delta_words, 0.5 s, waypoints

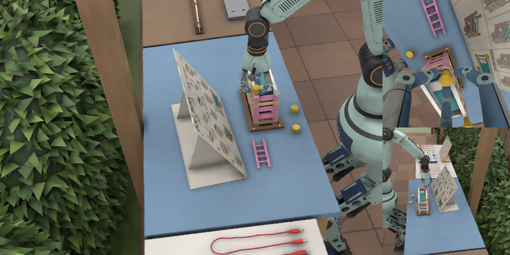R 123 978 1126, -1 100 0, -70 0 72, 33, tips 0 -24 147, 21 12 146, -21 13 147. Base. Camera 1164, -7 71 70, 100 10 0

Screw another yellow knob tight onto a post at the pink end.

R right 0 ccw 67 open 1t500500500i500500500m501500500 B500500500
